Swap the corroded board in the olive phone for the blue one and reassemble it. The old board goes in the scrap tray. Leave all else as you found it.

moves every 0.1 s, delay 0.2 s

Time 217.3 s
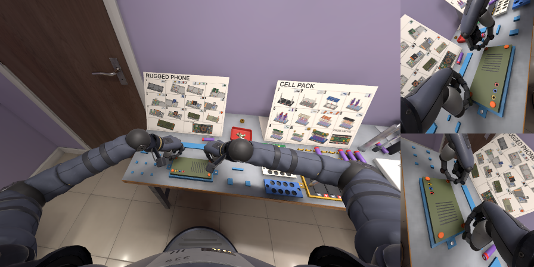C550 R511638328500600500441500581000t517540606i519551608m506544569r490541561l479540555e604592288 L472638333500600500423500436000t517460606i519449607m506456567r490459560l478460554e385596276 E500550

hold
Rt501502499
hold
hold
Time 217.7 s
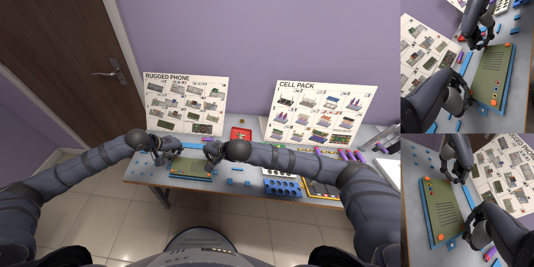C550 R510639329500600500441500581000t517540606i519551608m506544568r490541561l478540555e603593289 L470639334500600500423500436000t517460606i519449607m506456567r490458560l478460555e384595276 E500550

R500501500 L500503500
R500502500 L500507500
R500503500 L500509500
R501504500t500501499 L500508500
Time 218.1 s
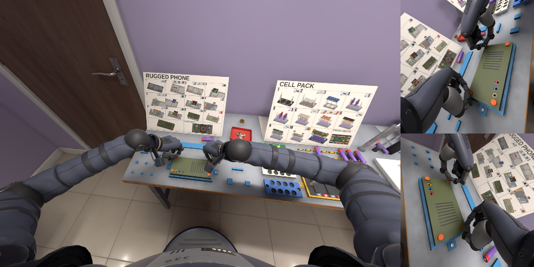C550 R510639329500600500441500581000t518540606i519551608m506544568r490541561l478540555e603593289 L470640334500600500423500436000t517460606i519449607m506456567r490458560l478460555e384596276 E500550

R501504500 L500508499t501497499i501502499m500500501
R501504500 L500511499t501494498i501505499m500500499r500500499
L500514499t501494498i501505498m500500498r500499498l501499498
L500516499t501493498i500506498m500500497r500499497
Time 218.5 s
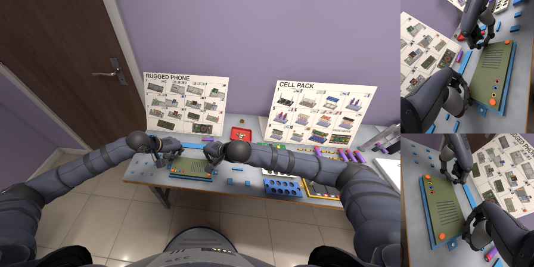C549 R510641329500600500441500581000t517539606i519551608m506544568r490541561l478540555e603594289 L470642335500600501423501436000t517460605i520449606m506456568r490458560l478460555e384596276 E500550

L500516498i500505499m500500497l501499498
Lm500499498r500499498l500499498
hold
hold
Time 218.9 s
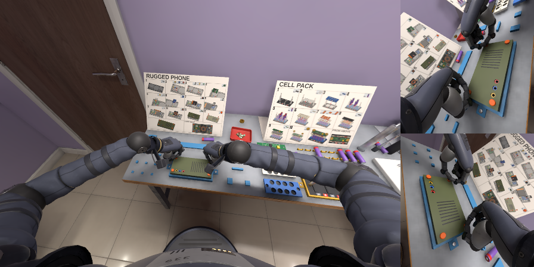C549 R510641329500600500441500581000t517539606i519551608m506544568r490541561l478540555e603594289 L471642335501600502423502436000t517461604i520450605m506456565r490458558l479459553e385597276 E500550

Rt501503498i501498498
Rt501506497i501496497m500500499r499501499l500500499
R500501503t501506497i501495497m500500497r499501498l500501498
Rt501506497r500501497
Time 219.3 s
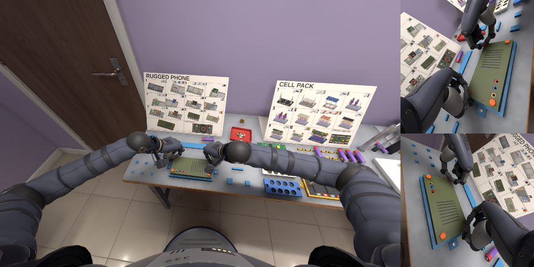C549 R510641329500600500441500581000t518539606i520551607m506544568r490541561l478540555e603594289 L470642335501600502423502436000t517461604i520450605m506455564r490457557l478458551e385597276 E500550

R500501503t501506497i501495497m500500497l501501498
Rm500501498r500501497l500501498
Rm500501498
Rl500500499
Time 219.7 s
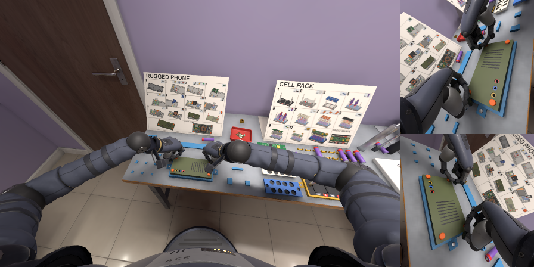C549 R510641330500600500441500581000t518540606i520550607m506544565r490542558l478541553e603594289 L471642335501600502423502436000t517461604i520450605m506455564r490457557l478458551e385597276 E500550

R500503502
R500506502m500500499
R500508502
R499511502
R500514502 Lm500500499r500500499
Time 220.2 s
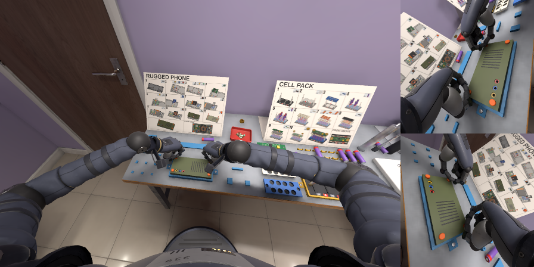C549 R510641330500600501441499581000t518540605i521550606m506545563r490543556l478542551e603594289 L470642335501600502423502436000t517461604i520450605m506455564r490457557l478458551e385597276 E500550

R500516501498500499500i499495499
R501517500
hold
Rt502506500
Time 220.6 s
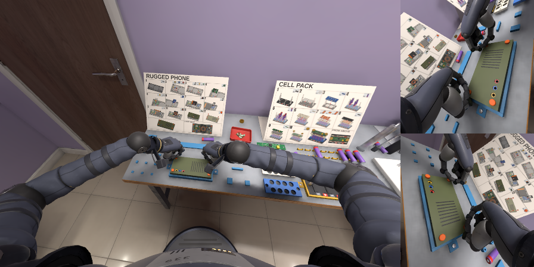C549 R509642331499600501441499581000t517540604i521550605m506545563r490543556l478542551e602595289 L470642336501600502423502436000t517460604i520450605m506455563r490457556l478458551e385597276 E500550

Rt501504501i500497501m500500501r500500501
Rm500500502l501499501
R502512501t502505500i501497500 L499511499
R502504501t502506500i501496500 L499503499
R501495495 L498495493
R499488485t501506499i500495499m500500499r500500499l500501499 L497488484
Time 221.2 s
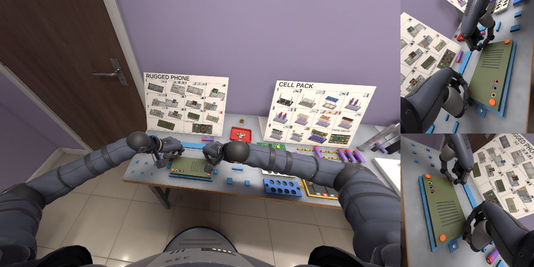C549 R509642331499600501441499581000t517539604i520550605m506545564r490543557l479541552e602595290 L470642335501600502423502436000t517460604i520450605m506455563r490457556l478458551e385597276 E500550

R497486475t501506497i500495497e503497499 L497485475
R497491469r500501499 L497491469
R498498475m500500499 L497499475
L499502489
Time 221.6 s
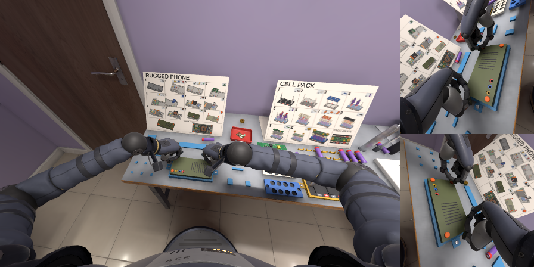C550 R509638323500600499441501581000t517540606i521550607m506545564r490542557l478542551e603594288 L469638328500600500423500436000t517460606i520450607m506455563r490457556l478458551e382595272 E500550

R499501499
Rt501504499i499498499m500501499r499501499l500500499
Rt501502499i499499499m500500501r500499501l500499501 L500500500t501497499i500503499m500499499r499499499l500499499
R500500499i499499499m500499503r500499502l501499502 Lt501499499i500501499m500500501r500500501l500500501
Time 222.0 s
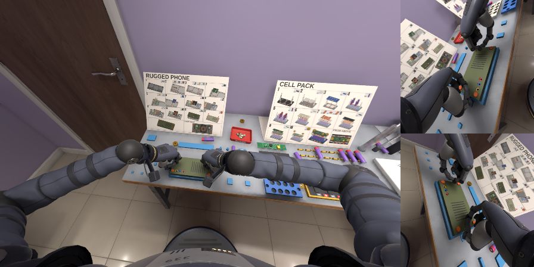C550 R508638317500600500441500581000t517540606i521550607m506545563r490543556l478542551e603595287 L469638322500600500423500436000t517460606i520450607m506455563r490457556l478458551e379594269 E500550

R499501494t501501499i500499499m500499504r500498503l501499503 L499502495i500501499m500501503r500501502l501501502
R499504487r500499503 L498504489m500501504r500502503l501502503
R499505487501500500500m500500502 L498504489m500501503r500501503
Rt500502499l500500501 L499502494m500500502l500500502
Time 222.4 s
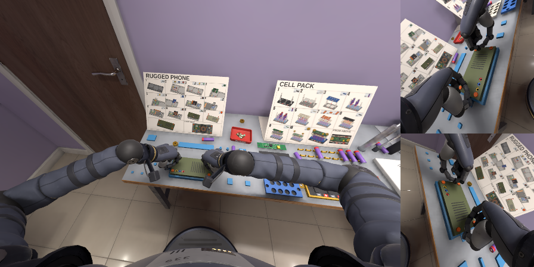C550 R508638317500600500441500581000t517540606i520551607m506544565r490542558l479541553e603595287 L469638321500600500423500436000t517460606i519449607m506455564r490457557l478459552e379594269 E500550

Rm500500501 Lm500500502l500500501
Rm500500501
hold
hold
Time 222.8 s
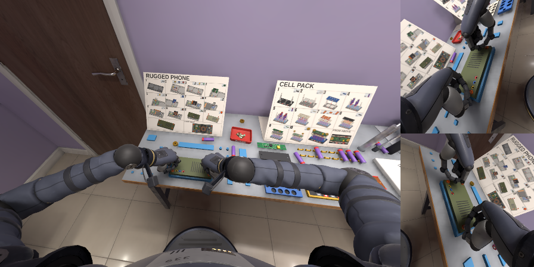C550 R508639313500600501441500581000t517540606i520551607m506544567r490542560l478541554e603597286 L468639318500600500423500436000t517460606i519449607m506456567r490458560l478460554e378594267 E500550

R500499499
R500499498
R500500498
hold
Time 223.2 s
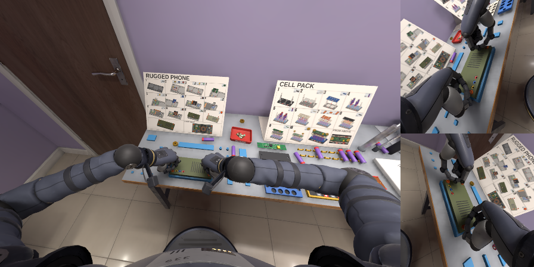C550 R508639313500600500441500581000t517540606i520551607m506544568r490542560l478541554e603597286 L468639318500600500423500436000t517460606i519449607m506456568r490458560l478460554e378594267 E500550

hold
Li500501499
hold
R500502500 L501504500
R500503501 L501507500
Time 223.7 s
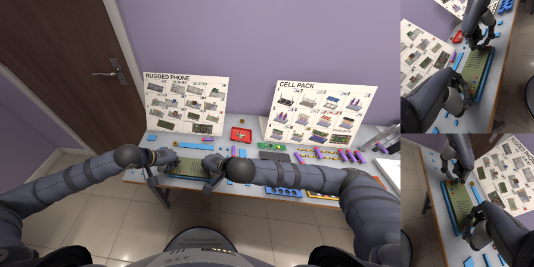C550 R508639313500600500441500581000t517540606i520551607m506544568r490542560l478541554e603597285 L468639318500600500423500436000t517460606i519449607m506456568r490458560l478460554e378594267 E500550

R500504501i500499499 L500509500
R500504501 L500508500
R500504501 L500508500
R500504501 L500511499t501496498i501503499
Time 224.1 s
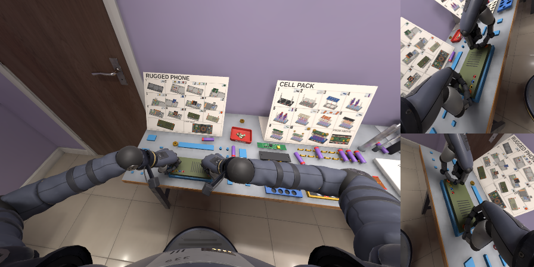C550 R508640313500600500441500581000t517540606i520551607m506544568r490542560l478541554e603597285 L468641319500600500423500436000t517460606i519449607m506456568r490458560l478460554e378595266 E500550

L499514499t501494498i501505499m500500498r500500499l501500499
L499516499i501505499m500500497r500499498l500499498
Rt501503499i500497499r500500501l501499501 L499516499r500499497
Rt501505497i501495497m500500499r500500499l501500500 Lm500499497l500499498
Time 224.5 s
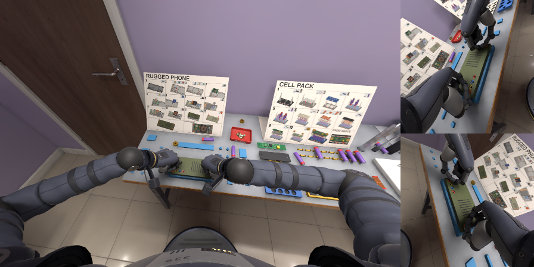C549 R508641314500600501441500581000t517540606i520551607m506544568r490542560l478541554e603598285 L469642319501600501423502436000t517460604i520450605m506456567r490458559l479460554e378595267 E500550

Rt501506497i501494497m500500497r500501498l500501498
Rl500501498 L499515498
Rt501506497m500500497r500501497l500501498
Ri499495497m500501498l500501498
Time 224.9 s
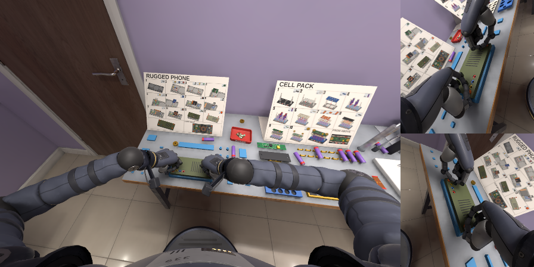C549 R508641314500600501441500581000t517540606i521550607m506544566r490542559l478541553e603598285 L469642320501600501423502436000t517461603i521450604m506455563r490457557l478459552e379596267 E500550

R500501503m500501498
R500501504l500500499
hold
Rr499501499
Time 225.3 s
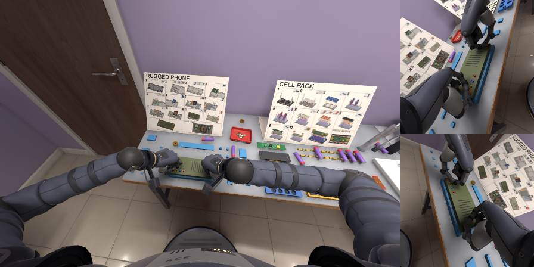C549 R508641314500600501441500581000t517540606i519550607m506545563r490543557l478542551e603598285 L469642320501600501423502436000t517461603i521450604m506455563r490457557l478459552e379596267 E500550

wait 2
R500504502
R500507501499500500500
R501509501
R501512501
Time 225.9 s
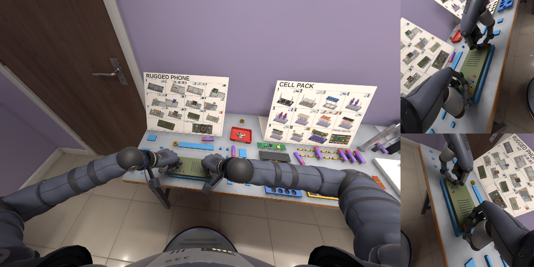C549 R508641314500600501441500581000t517540606i519550607m506545563r489543556l478542551e603598285 L469642320501600501423502436000t517461603i521450604m506455563r490457557l478459552e379596267 E500550

R501515501
R501517501
R501517501
Ri501495499
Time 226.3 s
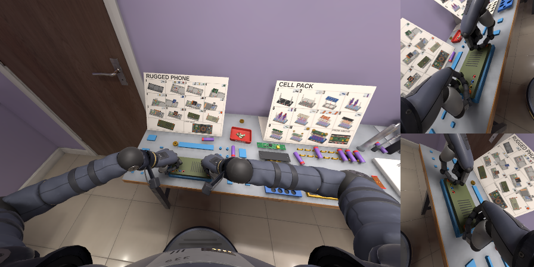C549 R508642315499600501441499581000t517540604i520550606m506545563r489543556l478542551e603598285 L469642320501600502423502436000t517461603i521450604m506455563r490457557l478459552e378596267 E500550

hold
hold
R502509501 L499508499
R502502501 L499501499
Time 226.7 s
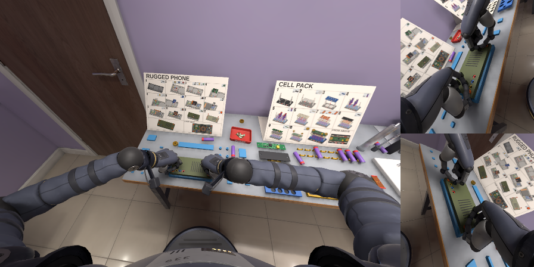C549 R507642315499600501441499581000t516539603i520550605m506545563r489543556l478542551e603599286 L468642320501600502423502436000t517461603i521450604m506455563r490457557l478459552e378596267 E500550

R501496501 L499495499
R504489501499502500500 L497488500499499500500t501494499r499499499
R517479500500506501500t501500500i499501500m500499502r500499502l500499501e513486498 L485479503500495500500t501500500i499499500m500501502r500500501l500501501
R531473499500510500500t501489502i498513501m500500506r500498506l501499502 L471474506500490500500t500512501i497487501m500500506r500501502l501501504
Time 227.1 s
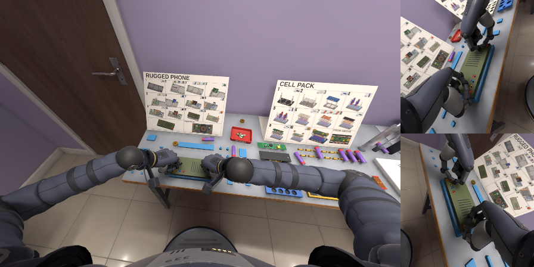C550 R508641314500600500441501581000t516540605i520550607m506545563r489543556l478542551e603598284 L468641318500600500423500436000t517460605i521450606m506455563r490457557l478459552e378595266 E500550

R537472499500513500500t500480501i497522501m500499510l501498507 L464473508500486500500t500518500i497478501m500502508r500502505l501502507
R536475499500514500500i497520500m500499508l501499505 L465474508500486500500t499518502i496480501m500501508r500502507
R529480499500511500500t499489500m500499505r500500502 L472479507500489500500t499511502i498488500l500501504
R521485499500507499500t500496500m500500502r500500502l500500502 L480485505500493500500t500505500r500501503
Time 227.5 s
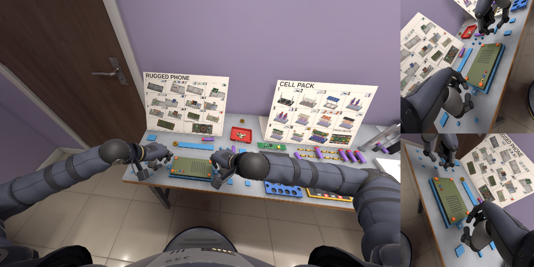C550 R519631314499600499452500588008t517530607i518563608m506544569r490541561l478540554e611591282 L458631321501600500432500426008t517470606i518437608m506456569r490458559l479460555e372587263 E500550

R511492500 L489492503500496500500r500500502
R504498501500501500500t500499499r500500502
Rl501500501
R500501500
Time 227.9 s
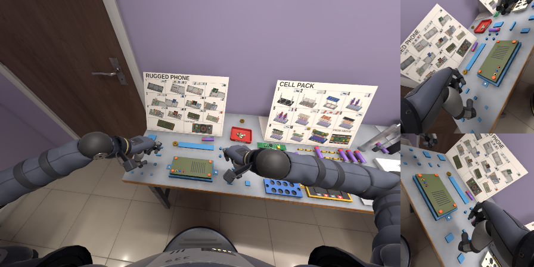C550 R528624313500600500463500593024t517520607i516574607m506543574r490541564l478540558e617586278 L449624323501600500442500419025t517481607i516425608m506457574r490460565l478461559e367579259 E500550

Rr500499501
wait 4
R500501499
hold
hold
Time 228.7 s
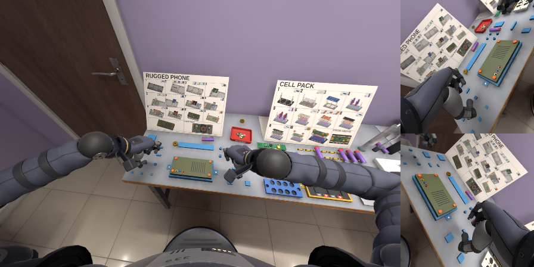C550 R528624313499600500463500593025t517519606i516574607m506543574r490541566l479540559e617586277 L449624323501600500442500419025t517481607i516425608m506457574r490460566l478461559e367579259 E500550

R500500499
hold
hold
hold
hold
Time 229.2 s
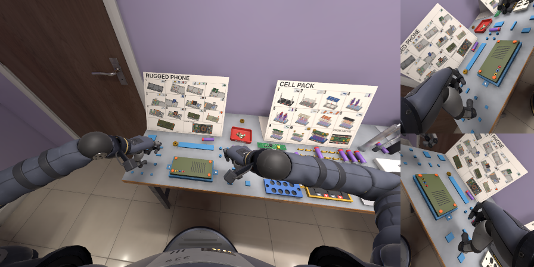C550 R528624313499600500463500593025t517519606i516574607m506543574r490541566l479540559e617586277 L449624323501600500442500419025t517481607i516425608m506457574r490460566l478461559e367579259 E500550

hold
hold
hold
hold
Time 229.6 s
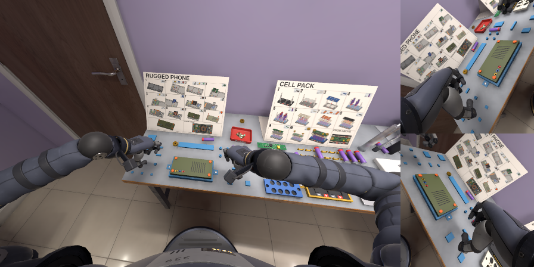C550 R528624313499600500463500593025t517519606i516574607m506543574r490541566l479540559e617586277 L449624323501600500442500419025t517481607i516425608m506457574r490460566l478461559e367579259 E500550

hold
hold
hold
hold
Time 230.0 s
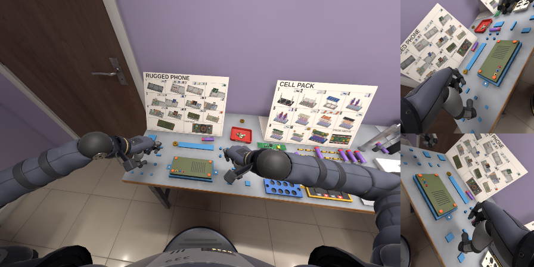C550 R528624313499600500463500593025t517519606i516574607m506543574r490541566l479540559e617586277 L449624323501600500442500419025t517481607i516425608m506457574r490460566l478461559e367579259 E500550

done
